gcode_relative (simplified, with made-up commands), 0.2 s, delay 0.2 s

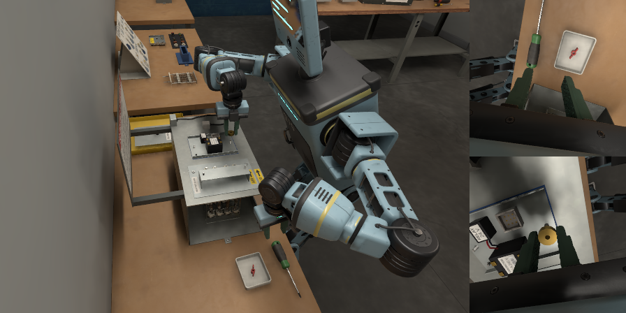R 337 -68 1016, -2 0 -100, -100 9 2, 25. L 313 350 955, -14 0 -99, 99 5 -14, 42. Base. Camera 618 822 1715, -24 -71 -66, -96 27 6

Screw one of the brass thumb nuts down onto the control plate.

T1 G91 G1 X0.2 Y0.8 Z-0.7 A-0.2 B-0.3 C0.1 S0.0
